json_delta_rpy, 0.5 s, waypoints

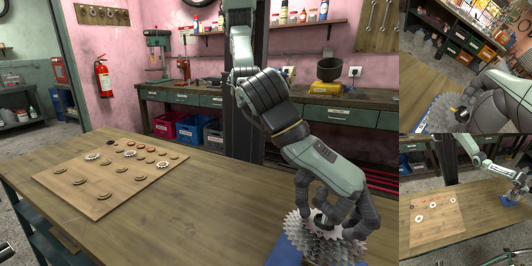R 773 315 142, 0 2 -100, 35 94 2, 52, tips 20 21 149, 31 90 150, 8 95 150, -13 51 68. Base. Camera 1150 226 450, -86 -36 -37, -36 93 -5

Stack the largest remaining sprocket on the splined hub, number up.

{"arm": {"position": {"x": 0.0, "y": 0.0, "z": 0.2}, "grip": 0.59, "thumb": {"thumb_x": -0.1, "thumb_y": -9.2, "thumb_z": -0.1}, "index": {"index_x": 0.1, "index_y": 8.3, "index_z": -0.2}, "middle": {"middle_x": 0.0, "middle_y": 4.0, "middle_z": -0.1}, "ring": {"ring_x": 0.1, "ring_y": -2.8, "ring_z": 11.5}}}
